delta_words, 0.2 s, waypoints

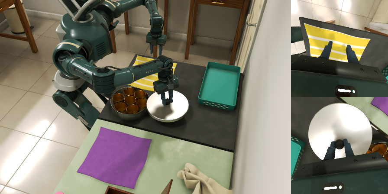R 85 952 931, 9 98 -15, -90 1 -44, 27. L 43 982 1375, 0 100 0, 94 0 -34, 44. Base. Camera 1057, -2 70 71, 100 2 0

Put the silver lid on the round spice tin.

R left 46 down 1 away 15 tipaway 1 cw 10 tipleft 1 close 27 L right 0 B500500500
